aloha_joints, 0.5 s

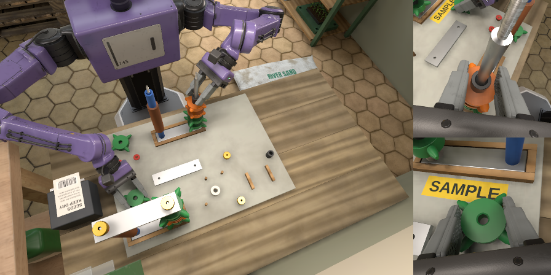R joints 102 60 72 116 36 55 45, 606 -185 33, 74 20 -64, 27 -96 0, 52. L joints 85 64 123 122 93 79 -35, 434 96 213, 21 -74 -64, -96 -28 0, 35. Torso joints 536. Base. Camera 785 -66 786, -34 22 -91, 42 91 6
[1.491, 1.119, 2.151, 2.134, 1.627, 1.372, -0.610, 0.37, 1.781, 1.041, 1.262, 2.023, 0.622, 0.953, 0.788, 0.56, 0.536, 0.000, 0.000, 0.000]

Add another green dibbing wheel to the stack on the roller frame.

[1.553, 1.328, 2.157, 2.164, 1.707, 1.401, -0.630, 0.37, 1.876, 1.025, 1.295, 2.041, 0.718, 1.044, 0.719, 0.45, 0.535, 0.000, 0.000, 0.000]
